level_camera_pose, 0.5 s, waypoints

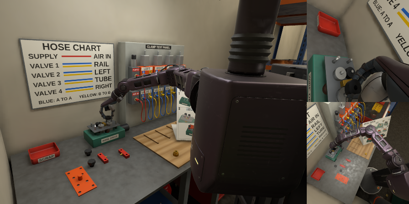R -230 365 863, 1 100 9, -99 0 10, 25, tips 13 19 105, 20 57 105, 6 57 105, -8 33 50, -18 33 45. Base. Camera 497, 1 30 95, 100 -4 0
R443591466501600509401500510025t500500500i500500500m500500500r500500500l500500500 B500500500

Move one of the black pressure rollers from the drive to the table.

R455603445506600507418501557010t501512497i499496499m500493498r499501498l500501498
